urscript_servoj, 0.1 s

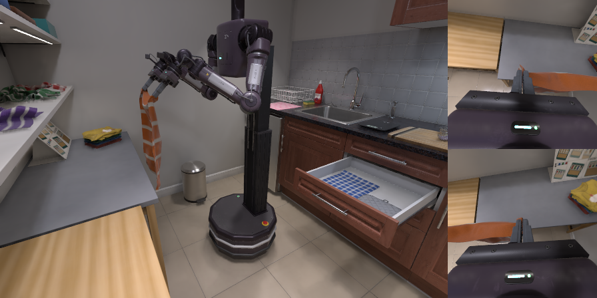R joints 7 4 -6 124 -21 -85 29, 550 -167 1211, 71 4 -70, 2 -100 -4, 2. L joints 15 17 -30 123 17 -88 19, 545 116 1211, 70 -2 -71, 1 -100 4, 2. Torso joints 939. Base. Camera 721 1134 1356, -42 -82 -39, -89 46 -2
servoj([0.1183, 0.0710, -0.0984, 2.1709, -0.3691, -1.4870, 0.5030]) # right
rq_move(250) # right
servoj([0.2641, 0.3016, -0.5317, 2.1419, 0.3030, -1.5391, 0.3325]) # left
rq_move(250) # left
set_torso([0.939])
set_base([0.000, 0.000, 0.0000])

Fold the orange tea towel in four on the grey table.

servoj([0.1281, 0.0693, -0.0978, 2.1558, -0.3687, -1.4851, 0.5012]) # right
rq_move(255) # right
servoj([0.2669, 0.2881, -0.5232, 2.1246, 0.2993, -1.5337, 0.3229]) # left
rq_move(254) # left
set_base([0.020, 0.001, 0.0029])
